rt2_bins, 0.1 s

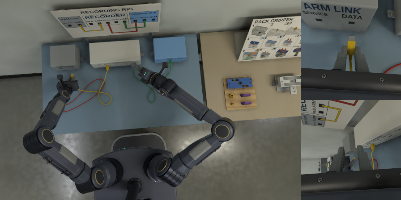R 613 -70 249, 64 68 -36, -3 -44 -90, 25. L 628 326 51, 64 -1 -76, -2 -100 0, 15. Base. Camera 302 -122 1378, 11 -1 -99, -10 -100 0

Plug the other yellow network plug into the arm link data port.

0 128 128 128 128 128 128 198 131 129 128 128 128 128 255 128 128 128
